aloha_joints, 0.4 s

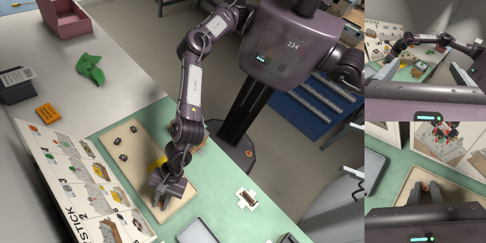R joints 90 3 -114 41 -49 5 -59, 741 -43 19, 45 12 -89, 26 -96 0, 20. L joints -15 73 39 107 -56 64 -104, 432 287 344, 20 -98 -7, -94 -21 28, 110. Torso joints 687. Base. Camera 927 40 756, -55 -24 -80, -56 81 15
[-0.254, 1.274, 0.683, 1.866, -0.983, 1.111, -1.810, 1.00, 1.575, 0.046, -1.992, 0.717, -0.852, 0.080, -1.035, 0.19, 0.687, 0.000, 0.000, 0.000]

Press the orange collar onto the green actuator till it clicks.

[-0.254, 1.274, 0.683, 1.866, -0.983, 1.111, -1.810, 1.00, 1.578, 0.047, -1.990, 0.720, -0.855, 0.080, -1.033, 0.00, 0.688, 0.000, 0.000, 0.000]
